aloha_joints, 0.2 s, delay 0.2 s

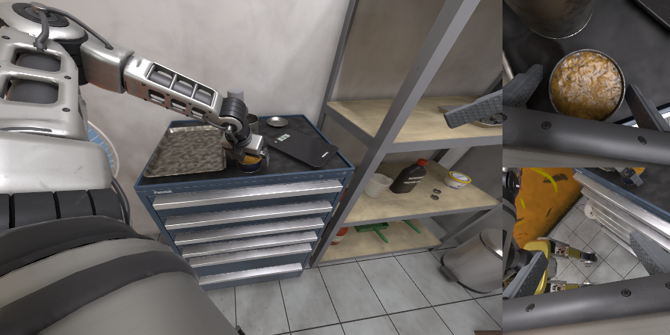R joints 94 34 -56 94 -50 89 -23, 370 -28 282, -27 70 -66, 96 21 -18, 110. L joints -35 118 20 122 -108 53 76, 445 349 23, 43 14 -89, 31 -95 0, 110. Torso joints 430. Camera 106 55 354, 59 50 -63, 64 -77 0
[-0.610, 2.067, 0.354, 2.126, -1.889, 0.927, 1.333, 1.00, 1.635, 0.586, -0.979, 1.645, -0.866, 1.546, -0.408, 1.00, 0.430]

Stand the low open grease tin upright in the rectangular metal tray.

[-0.609, 2.067, 0.354, 2.126, -1.889, 0.926, 1.333, 0.64, 1.635, 0.586, -0.979, 1.644, -0.866, 1.546, -0.408, 1.00, 0.430]
